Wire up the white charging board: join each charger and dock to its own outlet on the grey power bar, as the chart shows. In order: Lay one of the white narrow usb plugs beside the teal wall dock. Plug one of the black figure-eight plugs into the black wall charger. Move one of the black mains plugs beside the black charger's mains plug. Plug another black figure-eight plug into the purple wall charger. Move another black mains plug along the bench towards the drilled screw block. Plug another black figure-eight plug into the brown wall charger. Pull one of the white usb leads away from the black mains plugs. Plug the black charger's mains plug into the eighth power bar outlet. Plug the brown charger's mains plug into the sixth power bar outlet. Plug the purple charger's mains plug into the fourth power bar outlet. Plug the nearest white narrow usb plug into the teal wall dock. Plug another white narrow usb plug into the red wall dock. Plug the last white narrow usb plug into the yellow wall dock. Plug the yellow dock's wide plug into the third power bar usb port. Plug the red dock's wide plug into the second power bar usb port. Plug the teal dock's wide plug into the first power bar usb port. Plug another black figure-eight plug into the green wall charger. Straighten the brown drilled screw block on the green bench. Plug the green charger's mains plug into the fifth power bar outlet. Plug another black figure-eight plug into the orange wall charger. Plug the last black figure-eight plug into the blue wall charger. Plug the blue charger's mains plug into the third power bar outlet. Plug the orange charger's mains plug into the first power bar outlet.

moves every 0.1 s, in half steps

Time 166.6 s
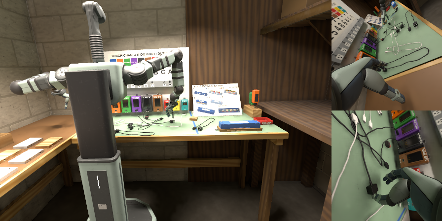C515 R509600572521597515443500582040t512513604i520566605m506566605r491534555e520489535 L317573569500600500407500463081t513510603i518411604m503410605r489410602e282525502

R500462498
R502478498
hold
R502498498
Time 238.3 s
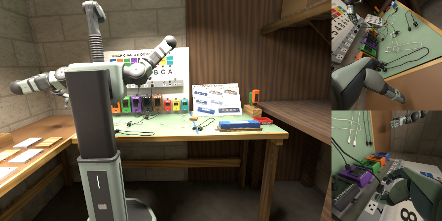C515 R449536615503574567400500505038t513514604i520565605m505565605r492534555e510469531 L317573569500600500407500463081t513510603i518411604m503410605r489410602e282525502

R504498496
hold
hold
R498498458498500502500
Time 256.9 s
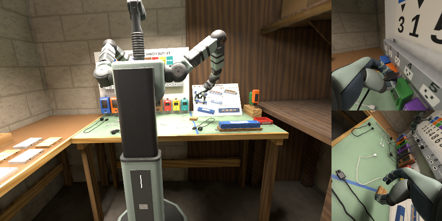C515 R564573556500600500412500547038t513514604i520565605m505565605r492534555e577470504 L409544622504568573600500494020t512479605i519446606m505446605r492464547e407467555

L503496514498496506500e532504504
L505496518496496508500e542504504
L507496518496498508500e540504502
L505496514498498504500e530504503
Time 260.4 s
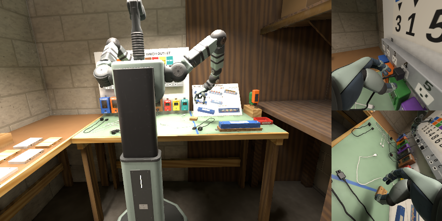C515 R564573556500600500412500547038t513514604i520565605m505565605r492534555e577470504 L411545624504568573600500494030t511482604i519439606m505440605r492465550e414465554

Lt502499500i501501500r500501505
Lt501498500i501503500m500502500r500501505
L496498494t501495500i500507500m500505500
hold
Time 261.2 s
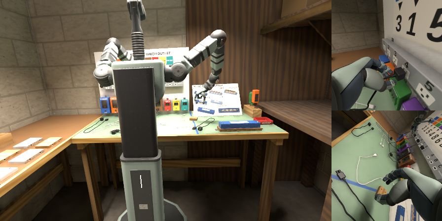C515 R564573556500600500412500547038t513514604i520565605m505565605r492534555e577470504 L410545624503569573600500495013t513475605i520449606m505449605r492466555e414465554

L498498504t500496500i500499500m500504500
L500500510t500495500
L503500514t500497499i500504499m500501499
L505502516t501493497i499507498m500503498r500500498
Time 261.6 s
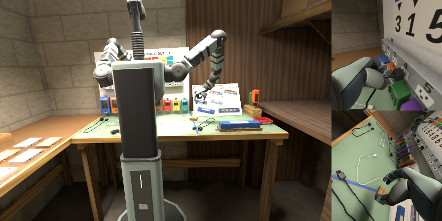C515 R564573556500600500412500547038t513514604i520565605m505565605r492534555e577470504 L410545625503569573600500496007t513470604i520449605m505452605r492466555e415465555

L505502522t501494497i499508498
L507502528t501492497i499508498m500504498r500500497
L513504529t501491497
L518506533t502490497i500508498r500500498
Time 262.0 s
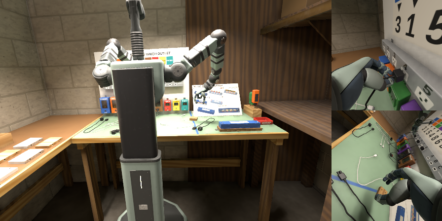C515 R563572555500600500412500547038t513514604i520565605m505565605r492534555e577470504 L410544625502569573600501497003t511469603i519450605m505456603r492466552e416466555

L516506533t502489497i500509498m500502500r500499498
L512506535t503489496i500510497
L512506531t503488495i500512496m500502499
Lt503486495i499513496m500503499r500500499
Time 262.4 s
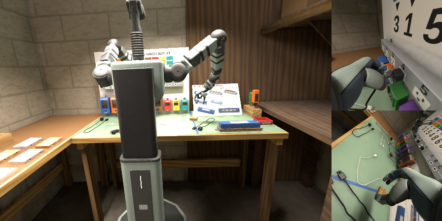C515 R563572555500600500412500547038t513514604i520565605m505565605r492534555e577470504 L410545627501569572600501497002t511468603i519449606m505457603r492465551e416467556

Lt503485494m500503498
Lt503484494i499514495m500504498r500499498
hold
Lt503487495i500513496m499502499r500499498
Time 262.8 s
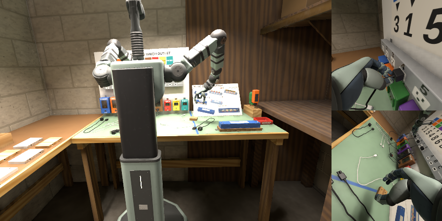C515 R563572555500600500412500547038t513514604i520565605m505565605r492534555e577470504 L410545627501569573600501497001t511468603i519450606m506458603r492464549e416467556

Lt503490497i500512497m499501500
L511504523t502491497i499511497r500500499
L505502514t502497499i500505498m500495501r500501501
L500500500t501509500i501494499m501485502r500501504
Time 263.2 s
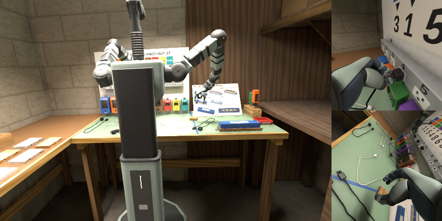C515 R563572556500600500412500547038t513514604i520565605m505565605r492534555e577470504 L410545627502569573600500496003t512468604i519449606m505456603r492465548e416467556

L498500498t501517501i501487499m501479502r500500506
L498498496t501518501i501486499m501482501r500501505
L497488486t500512501i501485500r500501504
L494478470t500505500i501489500m500496500
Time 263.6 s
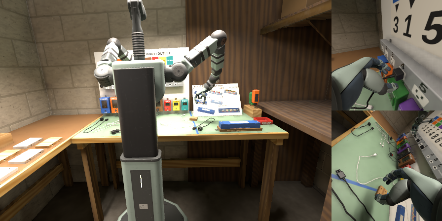C515 R564573557500600499412500547038t513514604i520565605m505565605r492534555e577470504 L411544625504568573600500495038t513485605i520434605m506436605r492466555e415465554

L504470458i500498500
L520468453i500502500e520470469
L538474458e544474468
L545482470e547484476
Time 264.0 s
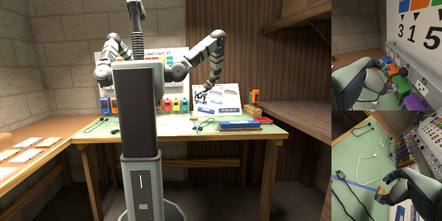C515 R563573556500600500412500547038t513514604i520565605m505565605r492534555e577470504 L414538618504568573600500495039t513486604i520434605m506435605r492466555e418459548

L531492482
hold
hold
hold
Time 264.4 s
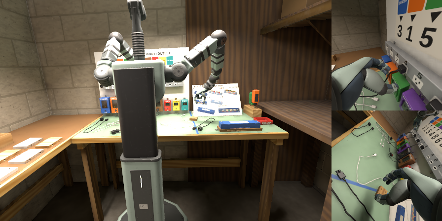C515 R564573556500600500412500547038t513514604i520565605m505565605r492534555e577470504 L419537616504568573600500495038t513486604i520435605m506435605r492466555e421458546

hold
hold
hold
L500498498
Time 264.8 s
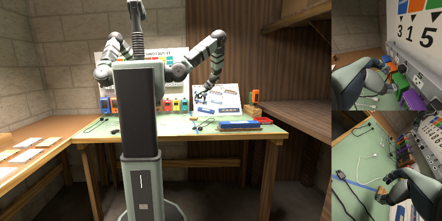C515 R564573556500600500412500547038t513514604i520565605m505565605r492534555e577470504 L419537615504568573600500495038t513486604i520435605m506435605r492466555e421458546

hold
hold
L480490465498506500500
L461482440496514502500
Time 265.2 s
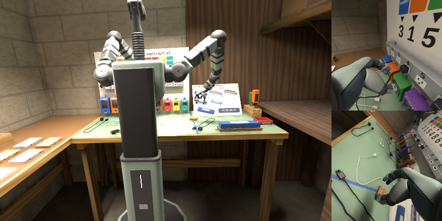C515 R564573557500600499412500547038t513514604i520565605m505565605r492534555e577470504 L417536612505569572600500492038t513486604i520435605m506435605r492466555e420456544

L437490449494526504500
L419508480492534504500
L410524508490538504500
L411532526490538506500
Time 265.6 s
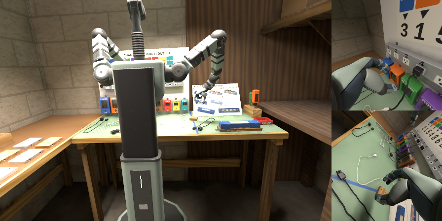C515 R564573556500600500412500547038t513514604i520565605m505565605r492534555e577470504 L402539609520574565595502468038t513486604i520435605m506435605r492466555e398453538

L419534530490538508500
L425532526490538508500
L437528515493538510500
L446526507493540510500e387566452
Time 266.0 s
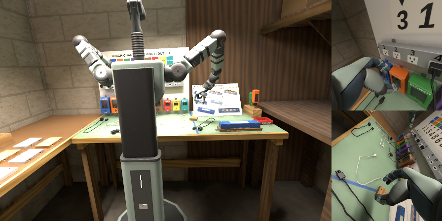C515 R563573556500600500412500547038t513514604i520565605m505565605r492534555e577470504 L388546614531579553583505444038t513486604i520435605m506435605r492466555e370463532

L458526500493540510500
L466526496493538510500
L473524489495540510500
L481522483495540510500
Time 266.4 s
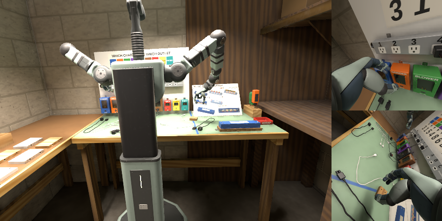C515 R563573556500600500412500547038t513514604i520565605m505565605r492534555e577470504 L381551612538584539564507423038t513486604i520435605m506435605r492466555e354474522

L487522477495538510500
L491520474495538512500
L495520470497538512500e499492484
L498518466497538512500e518468495
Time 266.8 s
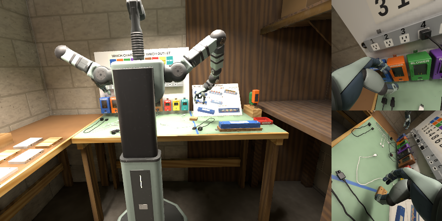C515 R563573556500600500412500547038t513514604i520565605m505565605r492534555e577470504 L380556606540588525540508409038t513486604i520435605m506435605r492466555e350478516

L502516464497538512500e524464503
L506518462497538512500e518474503
L508518460499538512500e516478505
L510518455499538512500e523474513
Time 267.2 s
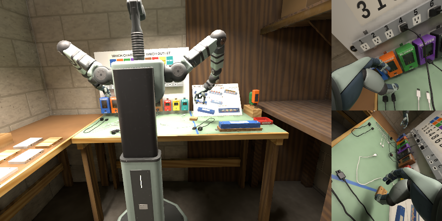C515 R564573556500600500412500547038t513514604i520565605m505565605r492534555e577470504 L381559600538592514517508402038t513486604i520435605m506435605r492466555e354472516

L510516455499538512500e529472521
L510516457499538512500e531474526
L508516460499538512500e532478530
R498504502 L506516460501538512500e534480536
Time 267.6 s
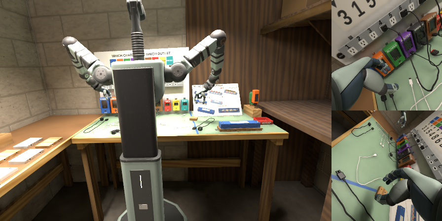C515 R563573556500600500412500547038t513514604i520565605m505565605r492534555e577470504 L383564590531595503485508401038t513486604i520435605m506435605r492466555e360466520

R485530517500504498500e500512542 L504514460500538510500e534484538
R470558536498510498500e498526578 L502514460500538510500e534488542
R459574556498514496500e502546588 L498514464503538512500e530494539
R455574570498516496500 L498514466503538512500
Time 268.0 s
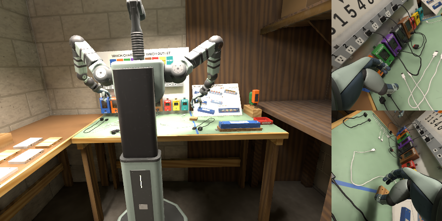C515 R557585565502600498415503553038t513514604i520565605m505565605r492534555e577475516 L383567582523597497459507409038t513486604i520435605m506435605r492466555e367463528

R454566578498516496500 L496514464503538512500
R454554582500516496500 L494512462504538510500
R452544586500518494500 L490510464504538510500
R453538594498520494500 L488510467504538510500
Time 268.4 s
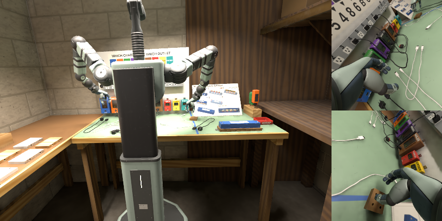C515 R548596583505600495423507563038t513514604i520565605m505565605r492534555e575487532 L381569575514599495435505424038t513486604i520435605m506435605r492466555e368464530

R453524598496524494500 L487510471505538512500
R459512598496528494500 L485510473505538512500
R473500593496528494500 L485508473506536510500
R486496585496524494500 L483508471506536510500
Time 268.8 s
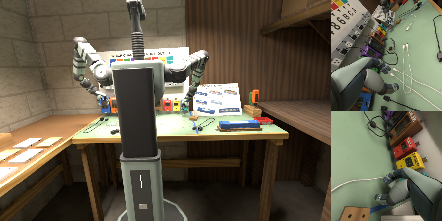C515 R541599604508599490436513576038t513514604i520565605m505565605r492534555e565492547 L378571570505600496417502444038t513486604i520435605m506435605r492466555e369464533

R495506570498516496500 L479506473508538510500
R501520552 L479506475506536508500
R501518528 L487504485504524506500
hold
